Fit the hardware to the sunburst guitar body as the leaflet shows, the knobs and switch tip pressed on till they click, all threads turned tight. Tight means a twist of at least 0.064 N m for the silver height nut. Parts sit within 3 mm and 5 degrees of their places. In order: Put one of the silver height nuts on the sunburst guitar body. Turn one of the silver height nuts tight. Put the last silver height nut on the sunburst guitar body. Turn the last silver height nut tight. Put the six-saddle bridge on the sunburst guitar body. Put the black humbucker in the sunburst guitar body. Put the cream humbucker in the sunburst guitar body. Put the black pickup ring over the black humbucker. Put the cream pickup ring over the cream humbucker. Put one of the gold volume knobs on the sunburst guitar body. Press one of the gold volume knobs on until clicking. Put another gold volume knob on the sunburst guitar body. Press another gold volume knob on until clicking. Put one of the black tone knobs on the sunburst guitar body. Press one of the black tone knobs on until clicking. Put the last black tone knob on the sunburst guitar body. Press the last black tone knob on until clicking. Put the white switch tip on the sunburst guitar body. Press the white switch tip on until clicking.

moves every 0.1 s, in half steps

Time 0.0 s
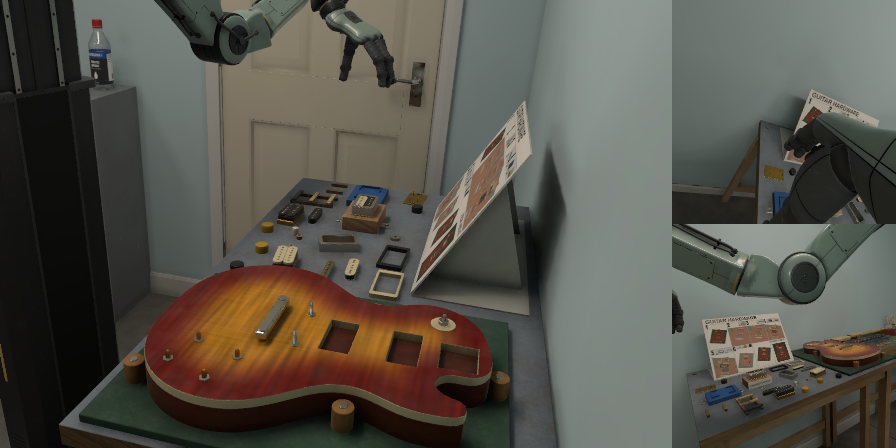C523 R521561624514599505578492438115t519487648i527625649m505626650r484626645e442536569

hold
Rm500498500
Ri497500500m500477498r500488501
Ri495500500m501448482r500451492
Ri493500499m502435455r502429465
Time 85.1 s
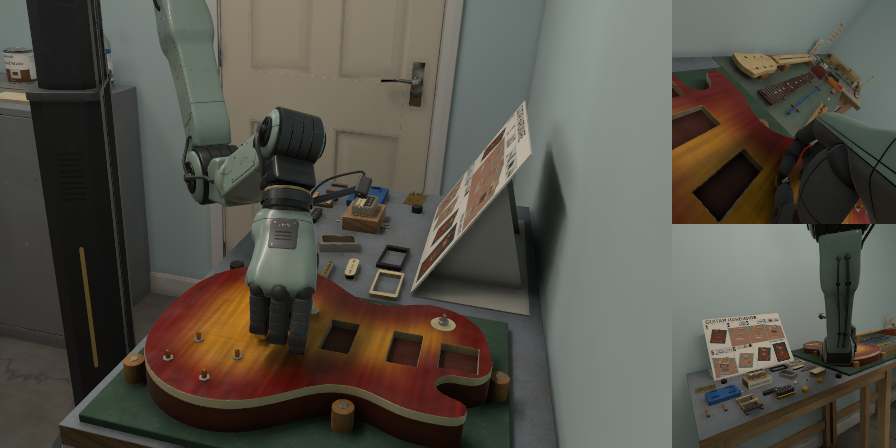C523 R491609411500600500495500400005t520538629i526571631m508553586r486549577e450589510

hold
Rt503499499i499502499
Rt503498499i499504499
Rt501497499i499504499
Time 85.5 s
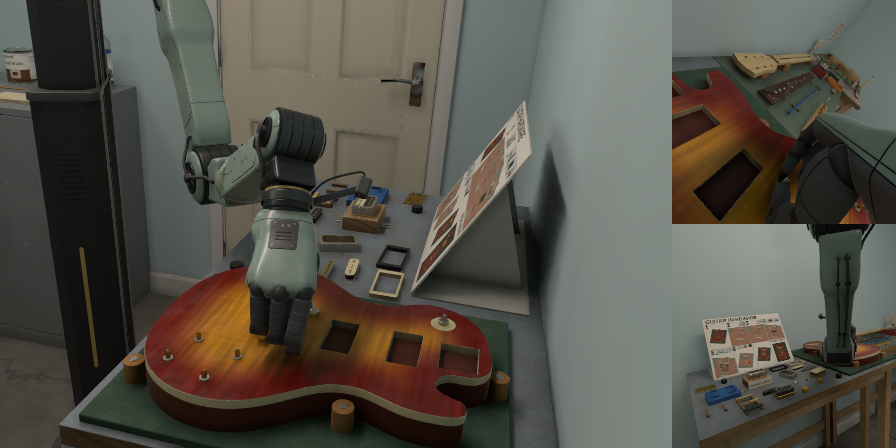C523 R491610411500600500495500400008t524537628i524573630m508553586r486549577e450589510

Rt495498500i503503500
Rt490500500i509499500
Rt486502500i512496500
Rt489504500i509494500
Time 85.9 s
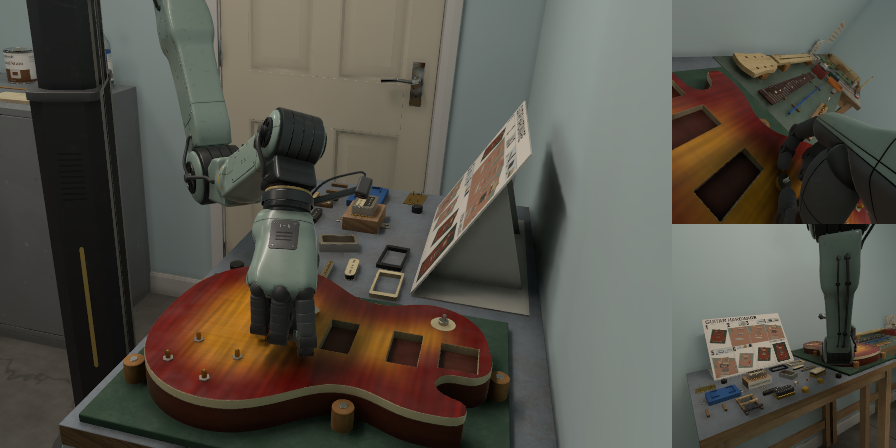C523 R491610411500600500495500400007t512537628i534573631m508553586r486549577e450589510

R500500500t495505500i504494500
Rt501507500i498494499
Rt505507499i496493498
Rt505505499
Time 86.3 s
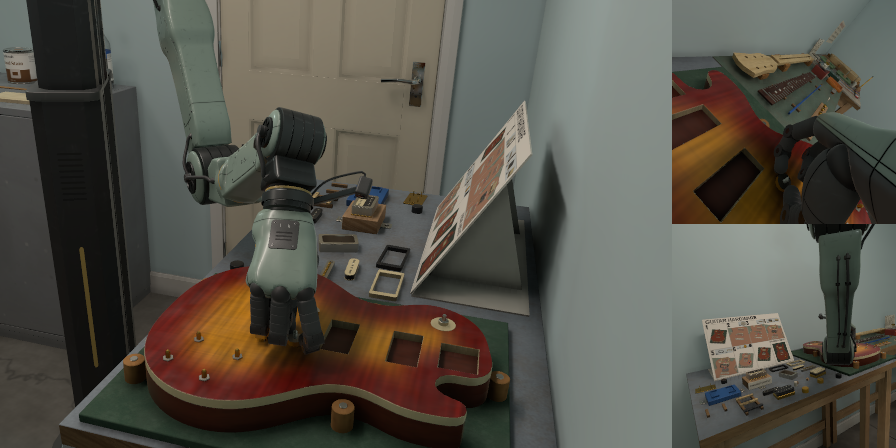C523 R491610411500600500495500400000t510542629i534566630m508553586r486549577e450589510

Rt505503499i497497499
Rt506503499
Rt507502498i496498498
Rt508503498i495498498
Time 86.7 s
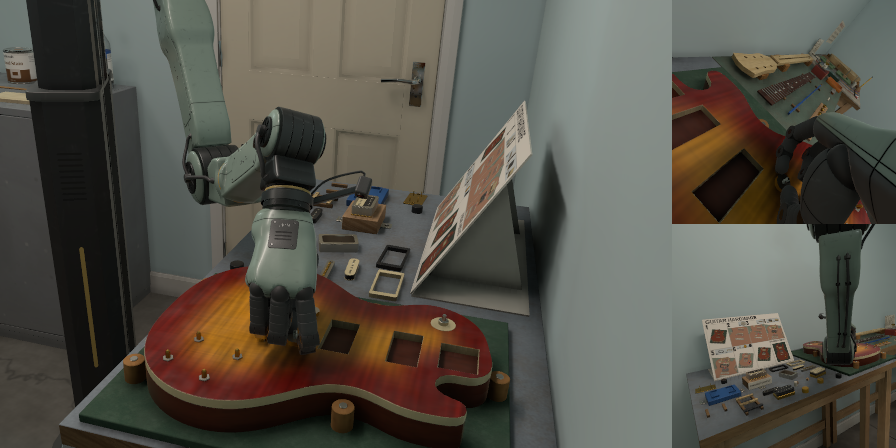C523 R491610411500600500495500400002t514540629i532568631m508553586r486549577e450589510

Rt508503498i494498498
Rt508503498i494497498
Rt508504498
hold
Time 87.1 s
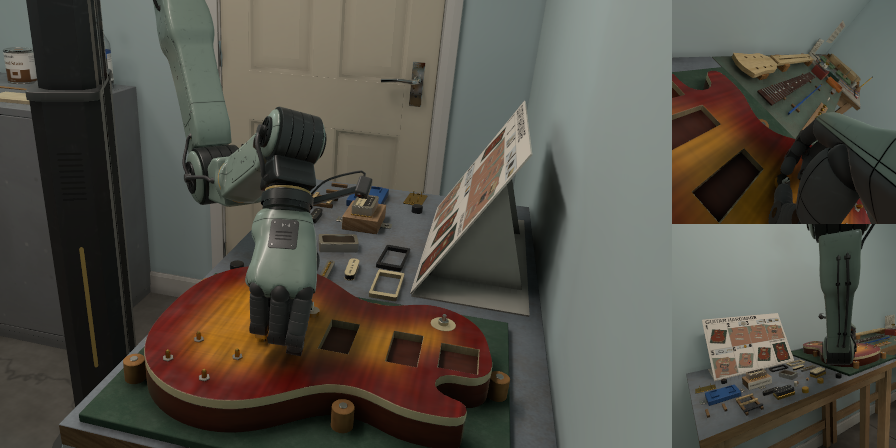C523 R491609411500600500495500400005t521538629i525571632m508553586r486549577e450589510

Rt503499499i499500499
Rt502498499i499503499
Rt501497499i499505499
Rt498498500i502504500
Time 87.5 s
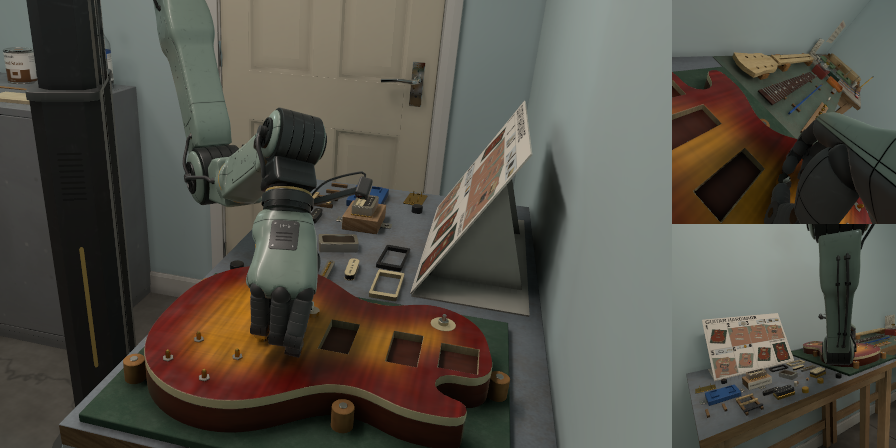C523 R491610411500600500495500400009t524536628i524575631m508553586r486549577e450589510

Rt492500500i507501500
Rt487502500i511497500
Rt487503500i511495500
Rt492504500i506494499
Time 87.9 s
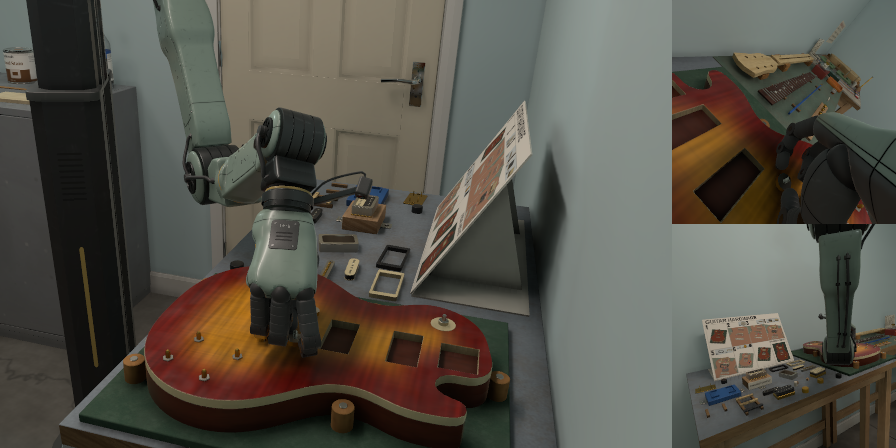C523 R491610411500600500495500400006t510538628i536572631m508553586r486549577e450589510

Rt499506500i500493499
Rt504507499i496493498
Rt505507499i496493499
Rt505504499i497497499
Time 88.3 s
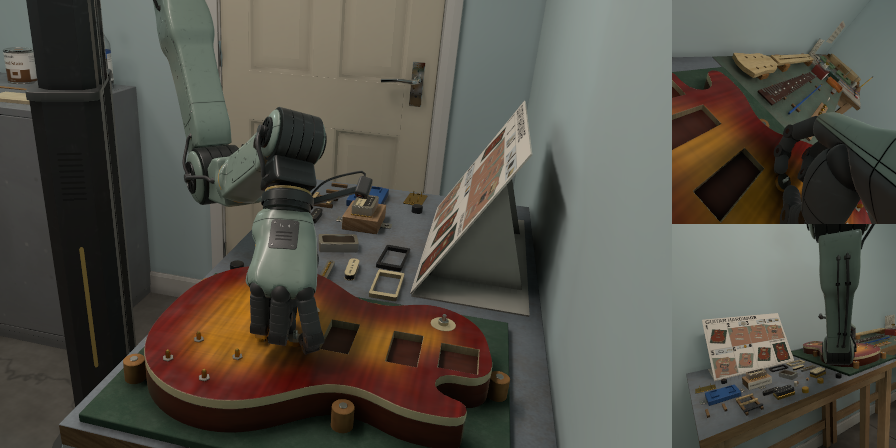C523 R491610411500600500495500400000t510542629i534566631m508553586r486549577e450589510

Rt506503499i497497499
Rt507503498i496498498
Rt507503498i495498498
Rt508503498i495498498
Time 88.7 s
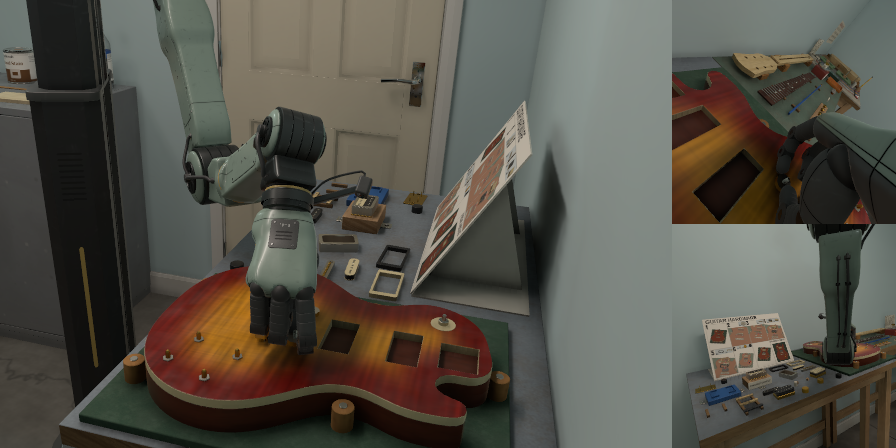C523 R491609411500600500495500400003t515539629i531569631m508553586r486549577e450589510

Rt508503498i495497498
Rt507504497i495496497
Rt506504497
Ri499496498
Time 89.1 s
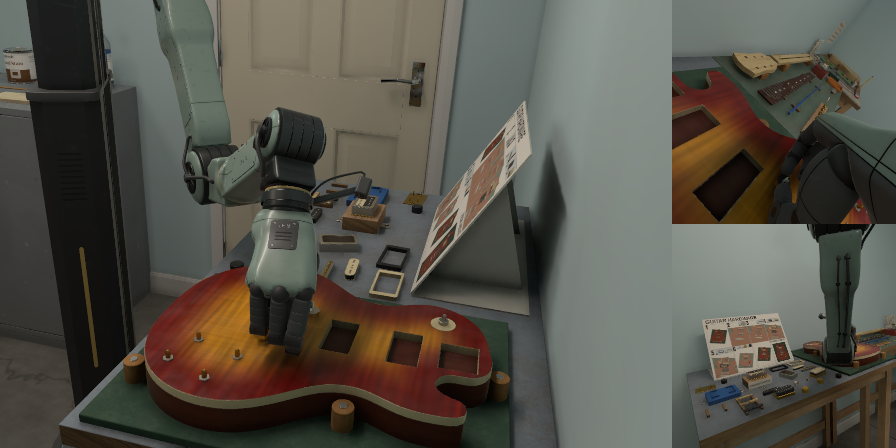C523 R491610411500600500495500400005t521538629i524571631m508553586r486549577e450589510

Rt502499499i499502499
Rt502497500i499505500
Rt500497500i500505500
Rt495498500i505503500
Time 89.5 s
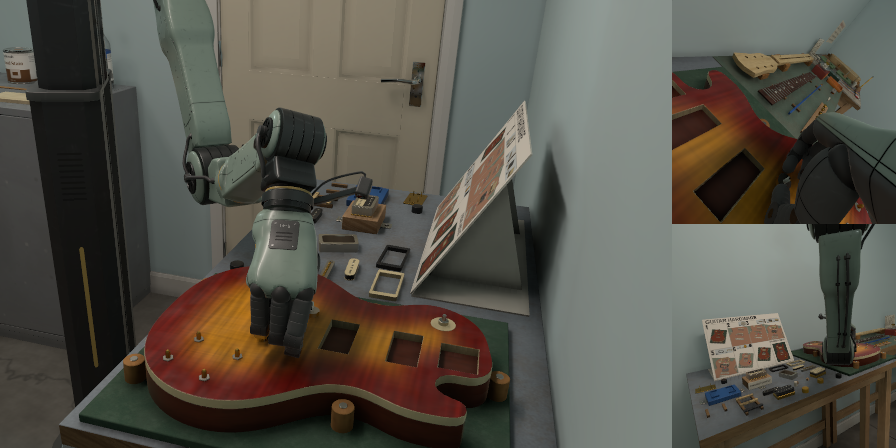C523 R491610411500600500495500400010t523535628i524575631m508553586r486549577e450589510

Rt489501500i510498500
Rt486503500i512495500
Rt490504500i508494500
Rt496505500i502494499
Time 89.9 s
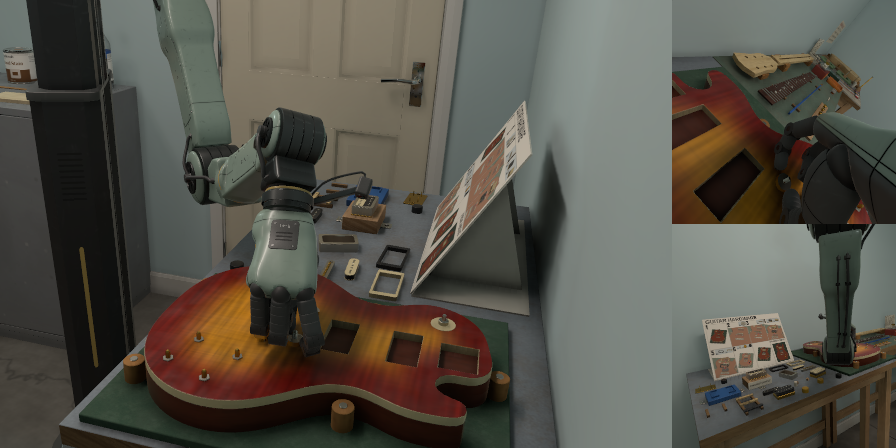C523 R491610411500600500495500400004t509538628i537570631m508553586r486549577e450589510

Rt503507499i498493498
Rt505507499i496493498
Rt505505499
Rt505504499i497498499
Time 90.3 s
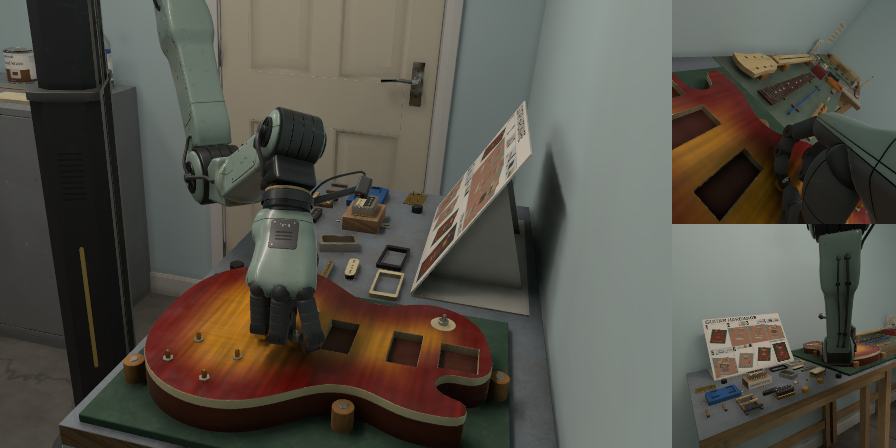C523 R491610411500600500495500400000t511542629i534566631m508553586r486549577e450589510

Rt506503498i496498498
Rt507502498i495498498
Rt508502498i495498498
Rt508503498i495498498
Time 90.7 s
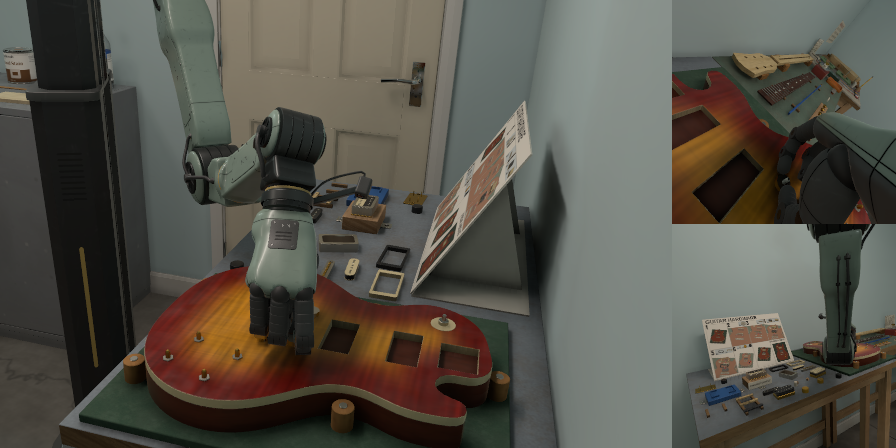C523 R491610411500600500495500400003t516539629i530569631m508553586r486549577e450589510

Rt508504498i495497498
Rt507504498
Rt506504498
Rt503499499i499501499
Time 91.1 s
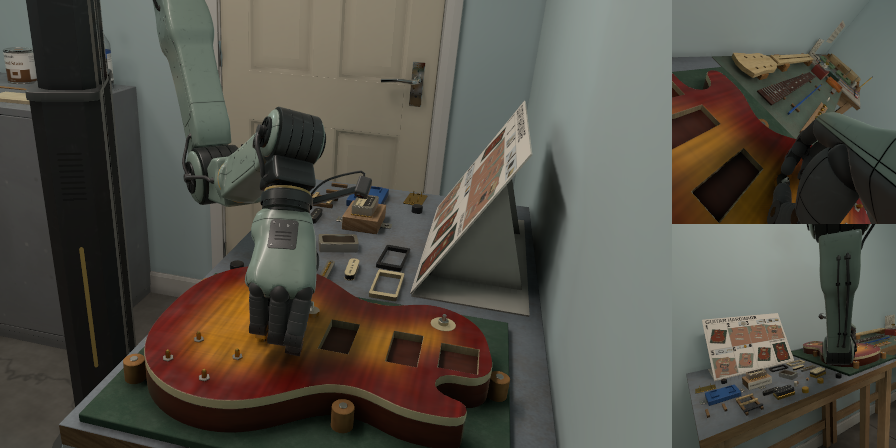C523 R490610411500600500495500400006t522538629i525571631m508553586r486549577e450589510

Rt502498499i499504499
Rt501497499i499505499
Rt497498500i502503500
Rt491500500i508500500
